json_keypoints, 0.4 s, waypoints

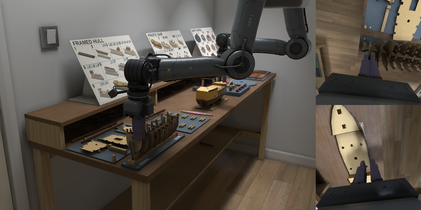R 301 -271 942, 0 1 -100, -100 1 0, 16. L 297 538 907, 2 0 -100, -2 -100 0, 4. Base. Camera -215 1296 1277, 48 -83 -28, -86 -50 -1
{"right": {"points": [301.6, -271.7, 1062.3, 319.5, -271.2, 942.3, 283.5, -270.9, 942.3]}, "left": {"points": [294.9, 538.7, 1027.4, 296.6, 526.1, 907.5, 297.0, 550.2, 907.4]}, "base": [0.0, 0.0, 0.000]}

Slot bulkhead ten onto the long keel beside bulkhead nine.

{"right": {"points": [301.8, -271.8, 1062.4, 319.7, -271.2, 942.3, 283.7, -271.0, 942.4]}, "left": {"points": [294.8, 538.1, 1015.0, 296.6, 527.7, 895.1, 296.9, 548.0, 895.0]}, "base": [0.0, 0.1, 0.000]}
